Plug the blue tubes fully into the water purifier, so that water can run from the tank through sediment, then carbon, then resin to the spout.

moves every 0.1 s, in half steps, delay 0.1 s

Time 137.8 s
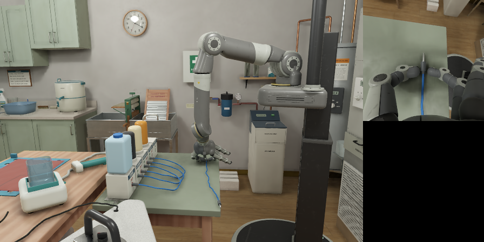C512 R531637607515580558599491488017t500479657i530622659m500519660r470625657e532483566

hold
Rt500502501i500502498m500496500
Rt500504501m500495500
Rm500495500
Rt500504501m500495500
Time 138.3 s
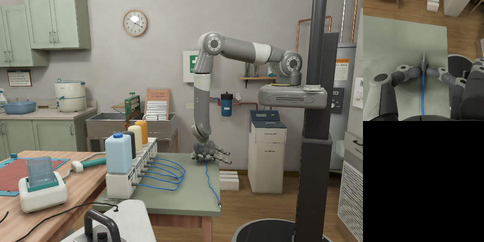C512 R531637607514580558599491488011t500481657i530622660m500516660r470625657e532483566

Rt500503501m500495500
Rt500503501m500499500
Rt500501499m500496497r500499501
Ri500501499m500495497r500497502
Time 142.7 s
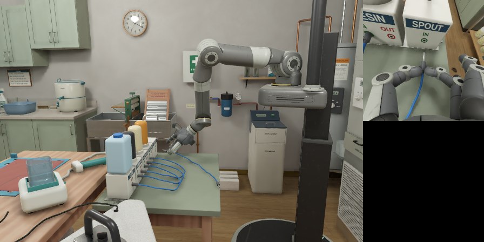C512 R478628625431570519514488598005t500484658i530593677m500512661r470593677e530492566

R493500500i500501500
R480500502502500501500r500501500
R472500504
R470500503
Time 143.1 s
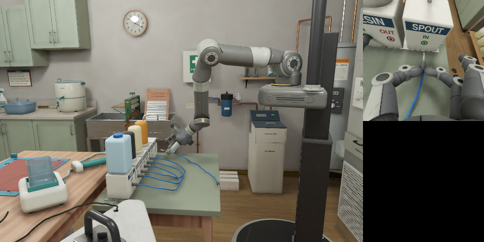C512 R476628625430569519514487598005t500484658i530594677m500512661r470594677e530492566

R475498503e499506502
R479498503e499508497
R485502502e499506502
R488504500e499506502
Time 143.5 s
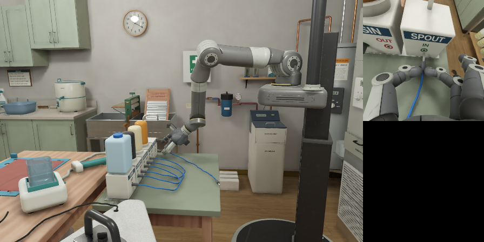C512 R470628626430569519514487598005t500484658i530594677m500512661r470594677e529493566

R493504500
R494502501
R494498501497502498500
R494492501492504490500
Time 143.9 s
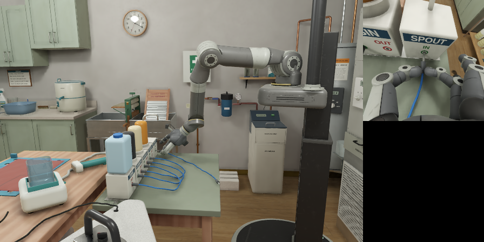C512 R469628626431569519515488598005t500484658i530594677m500512661r470594677e529494566

R494488501490506486500t500508495m500488494
R496486502489508484500t500509494i500501499m500486492r500501499
R493488503490506486500t500511493m500484490
R490492505492504490500t500512493m500482489
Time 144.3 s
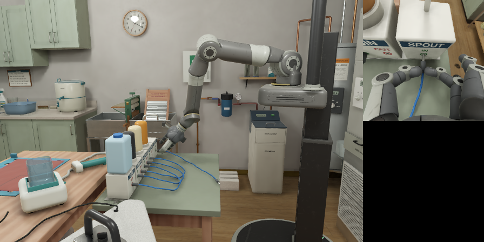C512 R467626626439578516519494598005t500484658i530594676m500512661r470594676e530485574

R491496504t500513492m500480487
R493498503498500499500t500514491m500478486
hold
hold
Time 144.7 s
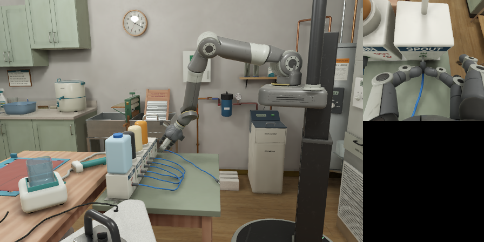C512 R466626626441580515519496598005t500484658i530594676m500512661r470595676e530483577

hold
R500500500
hold
hold
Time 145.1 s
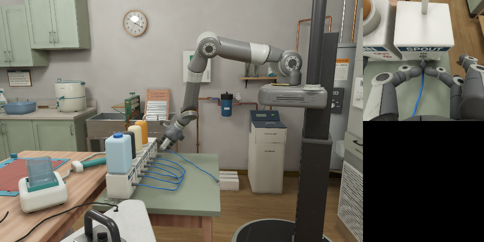C512 R466626626441580515519496598005t500484658i530594676m500512661r470595676e530483577

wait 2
Rt500508495m500487493
R499500502t500501500m500498500
R496500502t500499500m500501500
Rt500497500m500503500
R497498501t500496500m500504500
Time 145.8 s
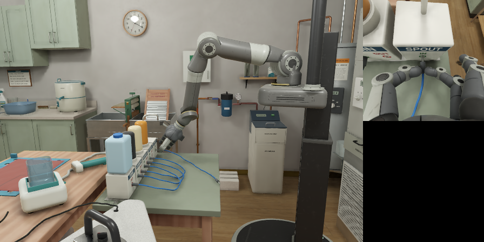C512 R466626627441580515520496598006t500483658i530594676m500513661r470595676e530483577

Rt500493500i500507497m500508500r500507497
Rt500496499i500518490m500506499r500516491
Ri500520489r500517491
Rt500499500i500516490r500516490
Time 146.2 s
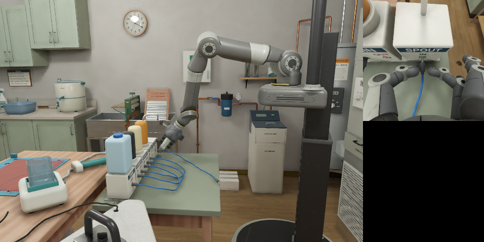C512 R466626627441579515520496598018t500478658i530605671m500520661r470604671e530483577

Ri500512491r500514490
R501502498500498504500i500510492r500512491
R507502497501498517500i500508494
R508506498502498527500i500505496r500505496
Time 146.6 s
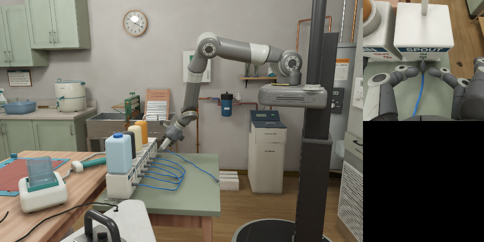C512 R466626626439578514519497598020t500477658i530621660m500520660r470622660e530483577

R507510500503496530500e491554488
R507512500503498525500e492550497
Rt500501500i500503497e496526502
hold
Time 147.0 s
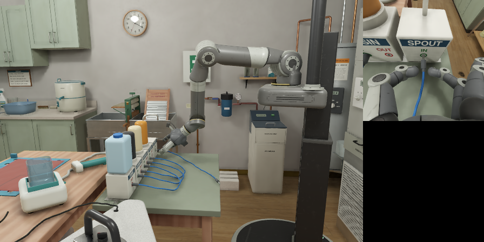C512 R467628626425565515518498598020t500477658i530621660m500520660r470625657e528493575

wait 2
Rt500505500i500503497m500495500
hold
Rm500495500
Rt500504500i500503497m500495500
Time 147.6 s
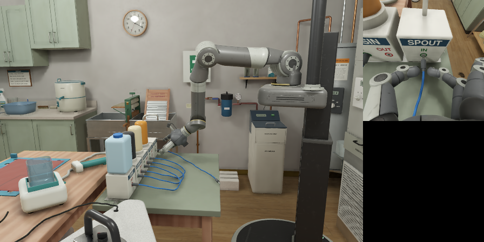C512 R467627626425564515518498598014t500481658i530622660m500517660r470625657e528493575

Rt500503500m500495500
Rt500503500m500495500
Rt500504500m500498500
Rt500502498i500503498m500495497r500499501
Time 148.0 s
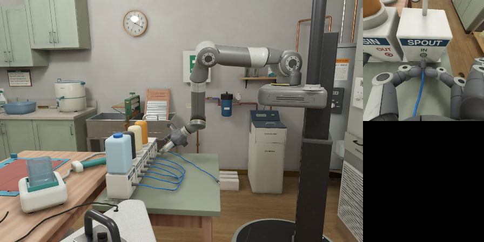C512 R467627626425564515518498598006t500484659i530621660m500513661r470625657e528493575

R494500501i500501499r500497503
R489498503t500503497i500499500m500492496r500496503
R483496504t500505497i500497503m500492496r500495504
R479496503i500494505m500491496r500496503
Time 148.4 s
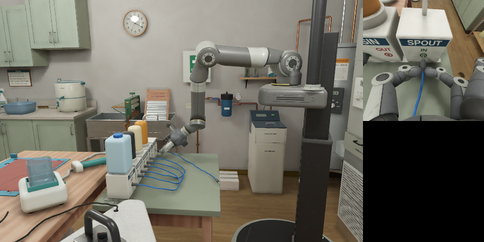C512 R467627626425564515518498598006t500484658i530621660m500512660r470622659e528493575

R479498503i500493506r500493505
R479498503t500506497i500495503m500490495r500493505
R475496503i500498502m500489495r500493505
R472496504t500507497i500499501m500488494r500495503
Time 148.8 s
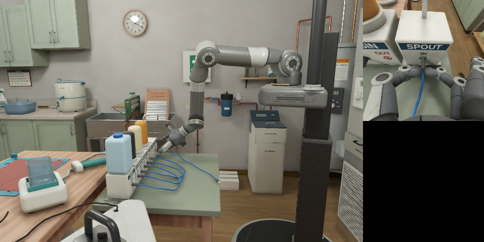C512 R465627627425565515518498598006t500484657i530615665m500513660r470615664e528493575

R467498503i500496502m500487494r500496503
R469498504t500508497i500500499r500497502e499508497
R472496504i500501499m500486494r500497502
Rt500509497i500495503m500485493r500497502
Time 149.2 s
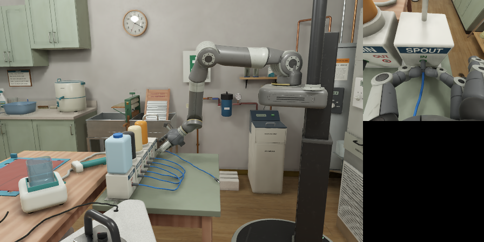C512 R463627627425565515518498598006t500484657i530611667m500513660r470610668e528494575

Rt500509496i500492505r500497502
Rt500510496i500493504m500484492r500497502
Ri500495503m500483492r500497502
Rt500511495i500496502m500482491r500497502
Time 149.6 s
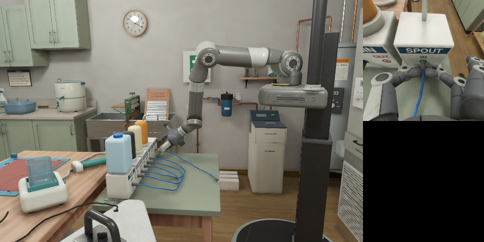C512 R463627627425565515518498598006t500484657i530606670m500513660r470606670e528494575

Ri500496502r500496502
R480496502t500506497i500499501m500489495r500499501
R496496500t500501500i500502499m500498500r500502499
R508494498t500498500m500501500
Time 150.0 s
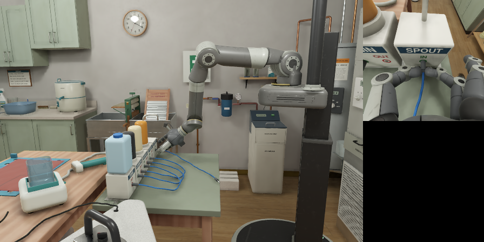C512 R463627627425564515518498598006t500484657i530604672m500513660r470604672e528494575

R511490497502498501500t500497500i500502499m500503500
R523480493502496504500t500495500m500504500
R542470486503490507500t500497500i500504497m500505500r500504498e504480490
R563464475505482508500t500498500i500511493m500504500r500511492e504476493
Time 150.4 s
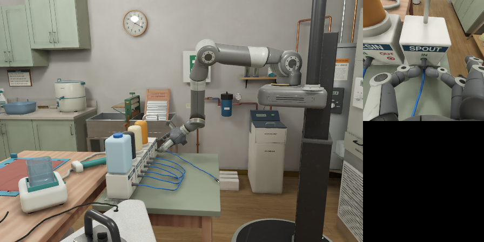C512 R467624625423562514515497599012t500481657i530606671m500516660r470606671e528492575

R577466463505472508500i500514490m500503500r500513491e503480511
R583474458503466507500t500499501i500512491r500512491e500490526
R581482456501464506500i500509493r500509492e498502529
R577488456501462506500r500505495e496508533
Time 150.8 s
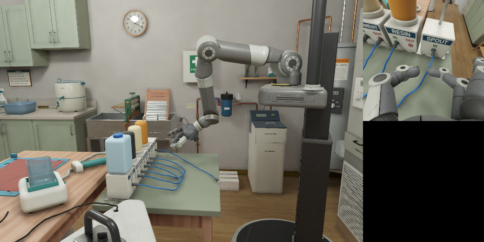C512 R484617617419558499494494600016t500479657i530619661m500519660r470620661e529487576

R575492455500462504500i500504497r500504496e496514537
R572496456498462503500r500503497e496516537
R572498456498462503500r500503497e495522530
R568498455499462502500e497524520
